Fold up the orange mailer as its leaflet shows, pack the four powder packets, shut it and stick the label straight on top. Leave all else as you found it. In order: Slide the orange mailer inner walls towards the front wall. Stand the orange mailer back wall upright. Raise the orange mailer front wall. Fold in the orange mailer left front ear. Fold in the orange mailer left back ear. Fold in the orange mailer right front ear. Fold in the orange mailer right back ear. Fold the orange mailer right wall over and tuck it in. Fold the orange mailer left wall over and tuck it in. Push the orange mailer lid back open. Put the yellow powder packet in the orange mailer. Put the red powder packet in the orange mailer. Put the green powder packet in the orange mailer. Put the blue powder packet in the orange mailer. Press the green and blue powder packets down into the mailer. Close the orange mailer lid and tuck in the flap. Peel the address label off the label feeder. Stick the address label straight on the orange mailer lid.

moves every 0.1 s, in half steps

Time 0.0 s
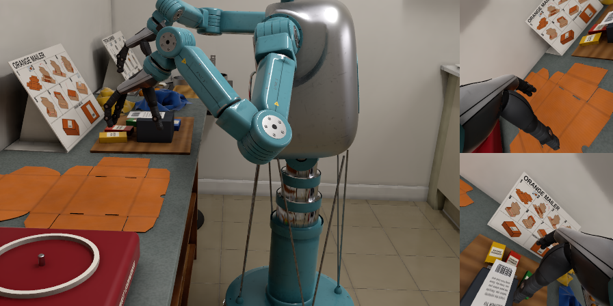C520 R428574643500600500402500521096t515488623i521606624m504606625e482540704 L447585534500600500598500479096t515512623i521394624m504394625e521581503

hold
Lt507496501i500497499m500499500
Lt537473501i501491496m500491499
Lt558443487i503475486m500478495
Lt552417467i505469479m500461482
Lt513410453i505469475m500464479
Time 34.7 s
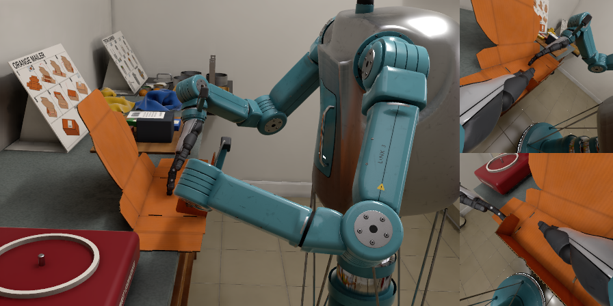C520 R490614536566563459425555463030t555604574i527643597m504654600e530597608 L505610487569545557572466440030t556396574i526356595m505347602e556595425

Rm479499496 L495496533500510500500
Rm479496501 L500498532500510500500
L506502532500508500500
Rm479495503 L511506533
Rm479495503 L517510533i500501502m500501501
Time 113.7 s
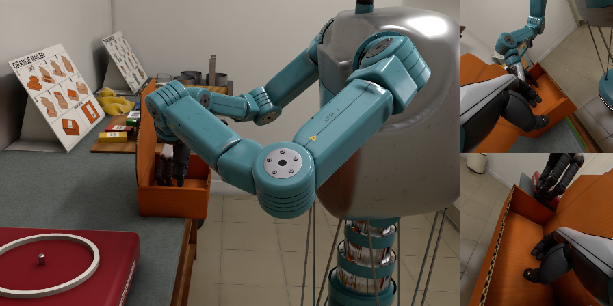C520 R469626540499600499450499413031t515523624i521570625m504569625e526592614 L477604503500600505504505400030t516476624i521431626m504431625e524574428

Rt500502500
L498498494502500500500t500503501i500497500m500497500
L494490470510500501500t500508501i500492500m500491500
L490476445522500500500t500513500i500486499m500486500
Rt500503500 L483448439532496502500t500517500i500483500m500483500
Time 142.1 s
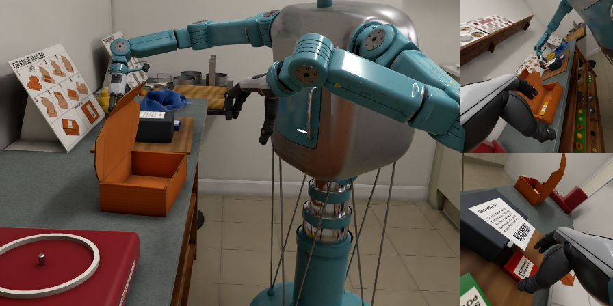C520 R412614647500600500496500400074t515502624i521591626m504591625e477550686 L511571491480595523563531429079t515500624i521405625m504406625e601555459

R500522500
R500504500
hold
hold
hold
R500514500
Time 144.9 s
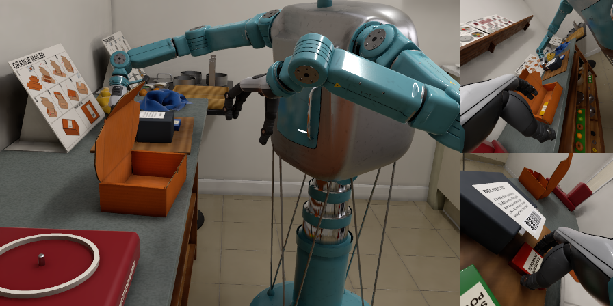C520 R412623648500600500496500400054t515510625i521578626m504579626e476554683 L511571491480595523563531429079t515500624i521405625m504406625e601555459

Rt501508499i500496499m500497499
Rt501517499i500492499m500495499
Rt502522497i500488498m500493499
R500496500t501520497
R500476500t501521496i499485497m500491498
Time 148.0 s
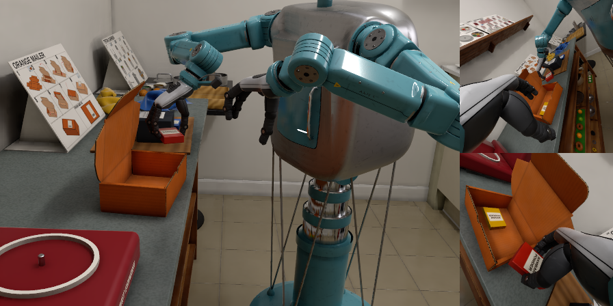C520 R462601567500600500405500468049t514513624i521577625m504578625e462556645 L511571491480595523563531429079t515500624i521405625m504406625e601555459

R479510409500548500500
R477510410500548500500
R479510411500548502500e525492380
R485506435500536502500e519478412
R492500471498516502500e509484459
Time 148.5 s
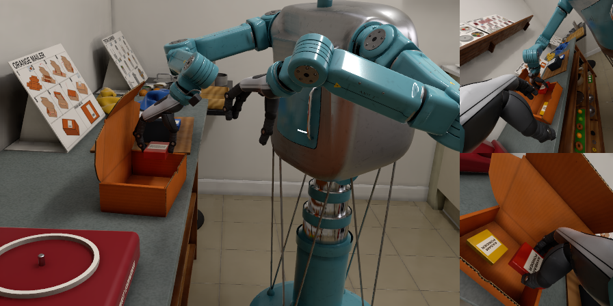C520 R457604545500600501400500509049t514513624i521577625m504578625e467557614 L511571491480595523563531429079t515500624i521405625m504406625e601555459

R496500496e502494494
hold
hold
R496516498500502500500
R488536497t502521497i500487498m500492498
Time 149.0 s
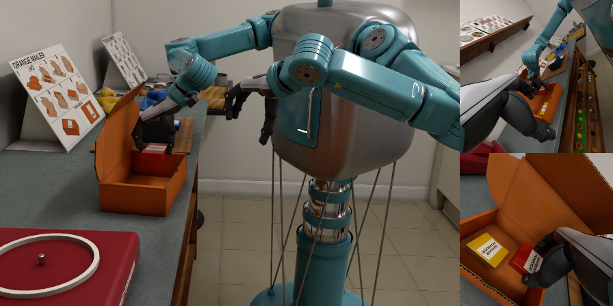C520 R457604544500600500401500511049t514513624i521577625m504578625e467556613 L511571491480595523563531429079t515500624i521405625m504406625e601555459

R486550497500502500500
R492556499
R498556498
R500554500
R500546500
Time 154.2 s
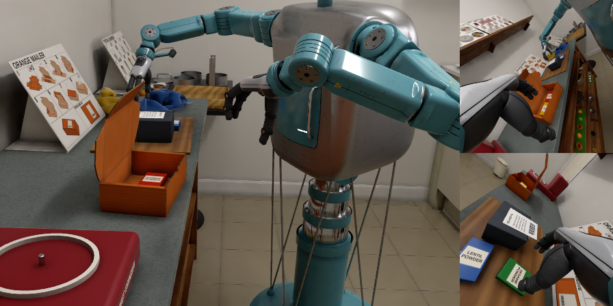C520 R426605671500600499469499405074t515502624i521591625m504591625e498539705 L511571491480595523563531429079t515500624i521405625m504406625e601555459

R497574510
R500552504
hold
R500504500
hold
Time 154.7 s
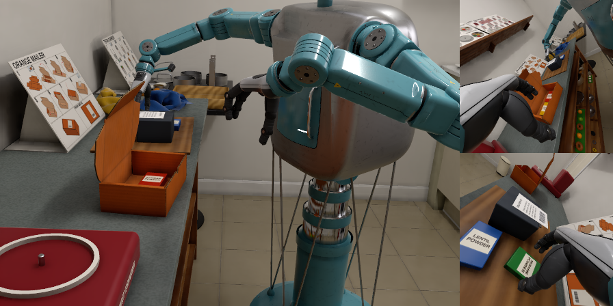C520 R425616672500600500469500405074t515502624i521591625m504591625e495541703 L511571491480595523563531429079t515500624i521405625m504406625e601555459

hold
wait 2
R500498498
hold
hold
R500504500
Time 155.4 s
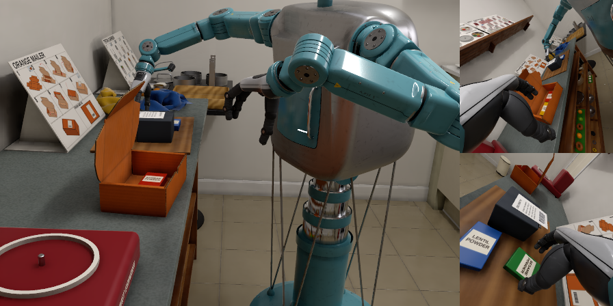C520 R425615672500600500469500405074t515502624i521591625m504591625e495541703 L511571491480595523563531429079t515500624i521405625m504406625e601555459

R500516500
R500528498
R498534498
R498534500
R500520500
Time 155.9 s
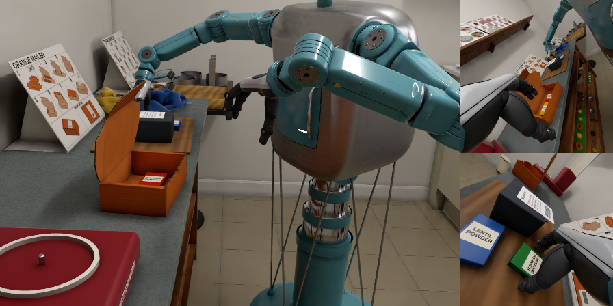C520 R425623672500600500470500405074t515502624i521591625m504591625e492543702 L511571491480595523563531429079t515500624i521405625m504406625e601555459

R500508500
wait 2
Rt500502500i500497500m500497500
Rt500505500i500495500m500495500
Ri500495500
Rt500505500i500495500m500495500
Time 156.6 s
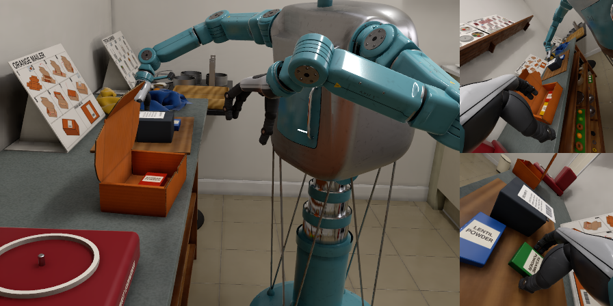C520 R425623672500600500470500405066t515506624i521587625m504587625e492543701 L511571491480595523563531429079t515500624i521405625m504406625e601555459

Rt500504500i500495500m500495500
Rt500504500i500495500m500495500
Rt500504500i500495500m500495500
Rt500504500i500495500m500495500
Rt500504500i500495500m500495500
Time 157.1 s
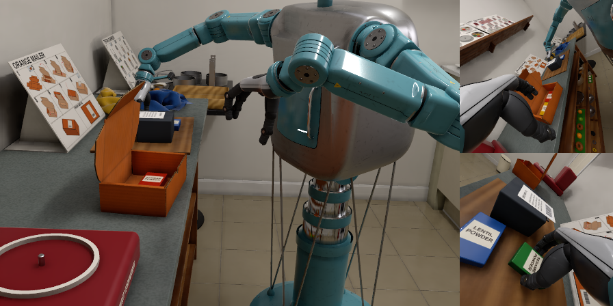C520 R425623672500600500469500405054t515511624i521580625m504580625e492543702 L511571491480595523563531429079t515500624i521405625m504406625e601555459

Rt500499500i500495500m500495500
Rt500503500i500498500m500499500
Rt501512499i500495499m500498499
Rt501521498i500491499m500496499
Rt501522497i499489498m500494498
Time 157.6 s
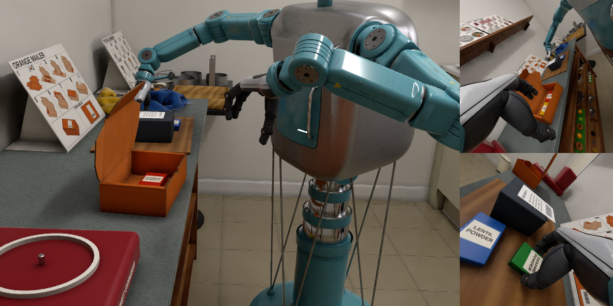C520 R425623672500600500469500405050t515513624i521578625m504579625e492543702 L511571491480595523563531429079t515500624i521405625m504406625e601555459

R500496500t501521497i499486498m500492498
R500476500
R500458500
R500468500
R500488500
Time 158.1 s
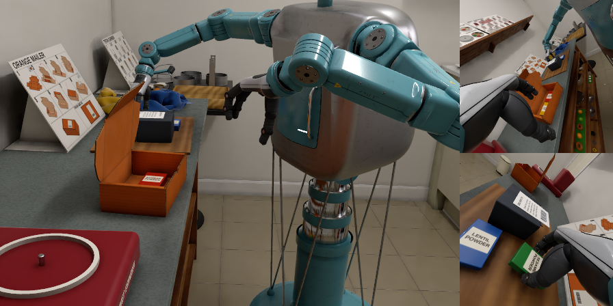C520 R425617672500600500469500405049t515514625i521577625m504578625e494542703 L512571491480595523563531429079t515500624i521405625m504406625e601555459

hold
hold
R500460500
R500422498
R503400490500502500500
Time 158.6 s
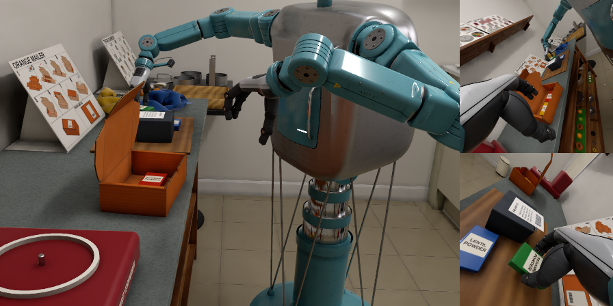C520 R425609672500600500469500405049t515514625i521577625m504578625e496540704 L511571491480595523563531429079t515500624i521405625m504406625e601555459

R508404475500506500500
R521436438500514500500
R536472399500524500500
R545496376500530500500
R546504372498532500500
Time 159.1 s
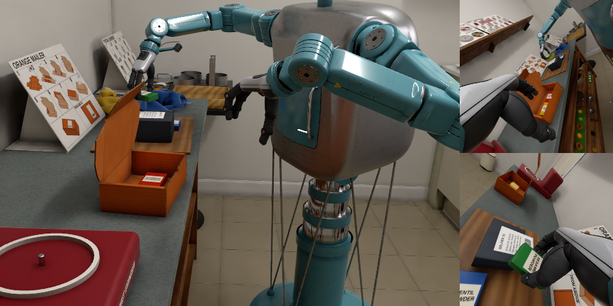C520 R432595653499600501455501411049t515514625i521577625m504578625e502536708 L511571491480595523563531429079t515500624i521405625m504406625e601555459

R548508372498532498500
R550508372498530498500
R554508373498530500500
R559508377498530500500
R561508379498532500500e426530446
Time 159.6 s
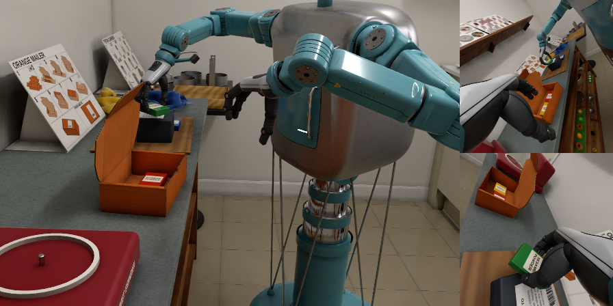C520 R444597623500600501434501425049t515514625i521577625m504578625e493540702 L511571491480595523563531429079t515500624i521405625m504406625e601555459

R561506381498532500500
R563504381498530502500
R563508383498530500500
R551506386498530500500e417546356
R536506391500528500500e434538347
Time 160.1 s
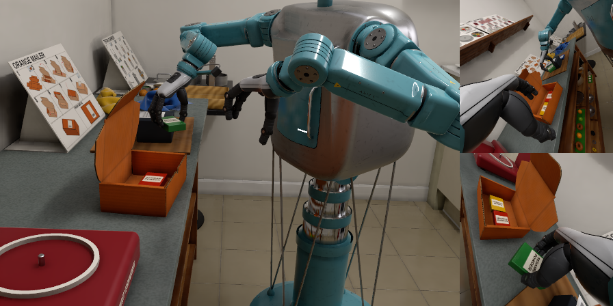C520 R462599588500600500415500448049t515514625i521577625m504578625e469552674 L511571491480595523563531429079t515500624i521405625m504406625e601555459

R514506397500528500500e455530355
R498506402500526500500e472524368
R489506407500526500500e487518379
R485506409500526500500e497512386
R483506409500526500500e506508391
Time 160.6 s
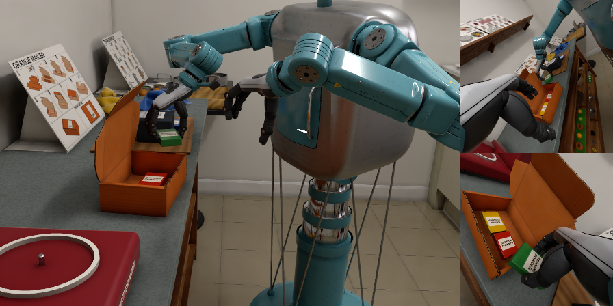C520 R462601562500600500404500471049t515514625i521577625m504578625e462558639 L511571491480595523563531429079t515500624i521405625m504406625e601555459

R483506409500526500500e512506393
R483506407498526502500e518504396
R483506407498524502500e526500398
R481504409498524500500e534496399
R481504409498526500500e542492398
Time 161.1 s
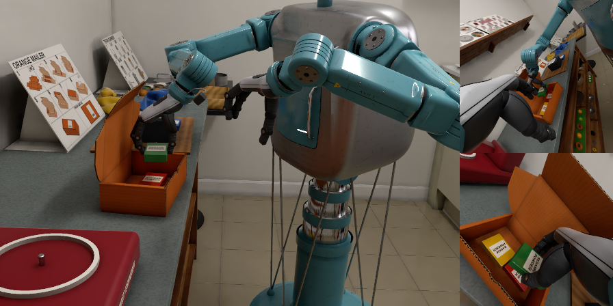C520 R457603538501600501400501494049t515514625i521577625m504578625e468558611 L511571491480595523563531429079t515500624i521405625m504406625e601555459

R481506409498526502500e550478396
R483506413498524502500e557468401
R488502447498514502500
R494500480
hold
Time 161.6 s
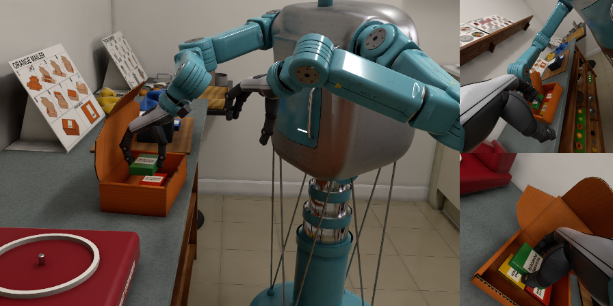C520 R454604521500600500401500511049t515514625i521577625m504578625e479553592 L512571491480595523563531429079t515500624i521405625m504406625e601555459

hold
Rt500521496i500486498
hold
R496514502
R490536501500502500500
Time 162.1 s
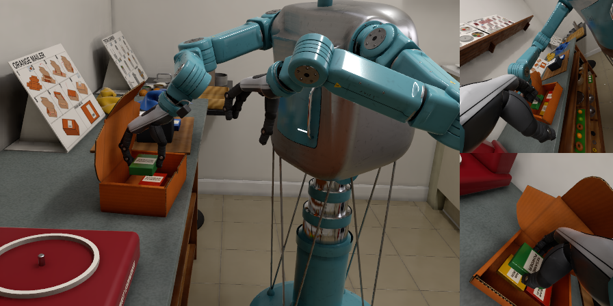C520 R454605521500600500401500511049t514514624i521577625m504578625e479554592 L511571491480595523563531429079t515500624i521405625m504406625e601555459

R490552501
R496558500
R500550500
R500538500
R500524500
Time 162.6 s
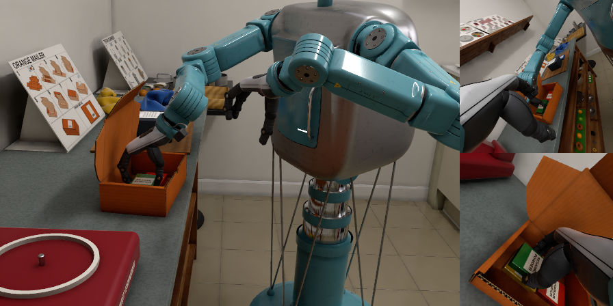C520 R452618521500600500401500512049t514513624i521577625m504578625e482560591 L511571491480595523563531429079t515500624i521405625m504406625e601555459

hold
hold
R500500500t502521497m500492499
hold
Rt501511499i500493499m500496500
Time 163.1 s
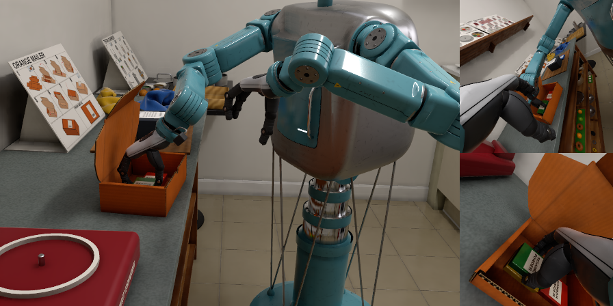C520 R452619521500600500401500512049t514513624i521577625m504578625e482561591 L511571491480595523563531429079t515500624i521405625m504406625e601555459

R500498500t499500500i500499500m500500499
Rt500499500i500501500m500501500
Rt500499500i500502500m500502500
Rt500499500i500502500m500502500
Rt500498500i500503500m500503500
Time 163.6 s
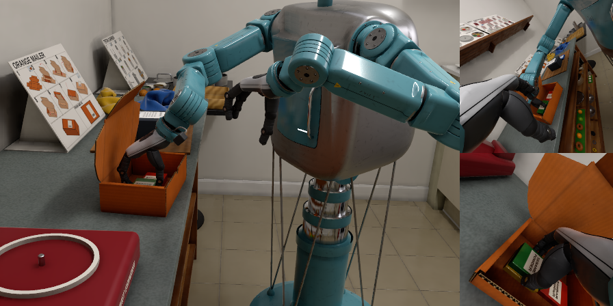C520 R452619521500600500401500512054t514511624i521580625m504580626e482561591 L511571491480595523563531429079t515500624i521405625m504406625e601555459

Rt501492500i500509500m500508500
Rt501491500i500511500m500510500
Rt501493500
hold
Rm500502500
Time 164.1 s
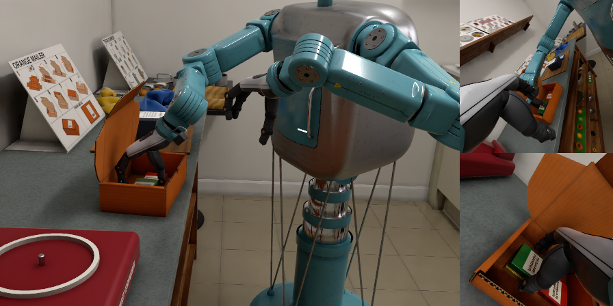C520 R452619521500600500401500512074t515502624i521591626m504591625e482561591 L511571491480595523563531429079t515500624i521405625m504406625e601555459

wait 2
R500498500
R500476502
R502436504e479466508
R506420528e458458531
R515436567500498500500e439462567
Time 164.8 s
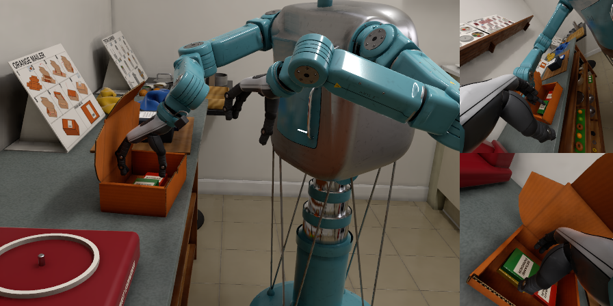C520 R453608523499600500401499511074t515502624i521591626m504591625e478555594 L511571491480595524563531429079t515500624i521405625m504406625e601555459

R522462603502498498500t500501500e435478593
R526480624502496498500e440492609
R528488632e449478614
R528490634502498498500e456446610
R529492636502498498500e466438609
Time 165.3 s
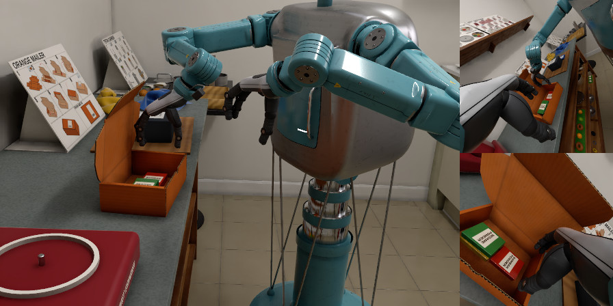C520 R459601554499600499400499508074t515502624i521591626m504591625e463547622 L511571491480595524563531429079t515500624i521405625m504406625e601555459

R527494636504498498500e479470616
R513494635504498498500
R486494633502498498500
R460496626502498498500
R435498615502498498500e535482646
